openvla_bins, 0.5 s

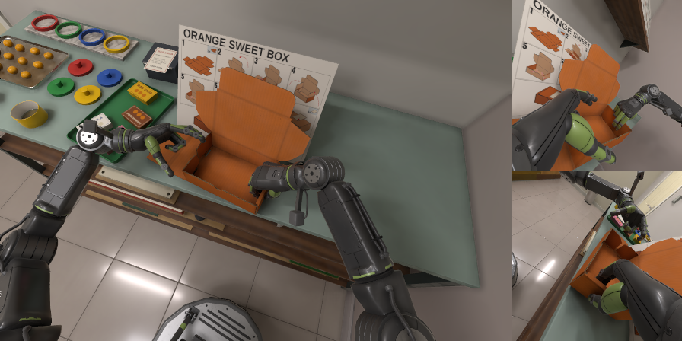R 20 66 657, -6 44 89, -93 -35 11, 4, tips 16 37 124, 23 56 125, 7 55 124, -10 43 55, -22 41 52. L -179 -40 610, 79 62 3, -60 77 -24, 96, tips 15 12 123, 24 -106 124, 6 -106 126, -10 -40 66, -21 -39 59. Base. Camera 1510, 6 -46 -89

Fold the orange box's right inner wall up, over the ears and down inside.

129 137 118 129 118 113 0 126 120 133 129 132 130 129 131 130 128 128 128 128 128 127 101 109 127 156 94 183 255 128 128 128 128 128 128 128 128 128 128 128 128 128 128 128 128 128 128
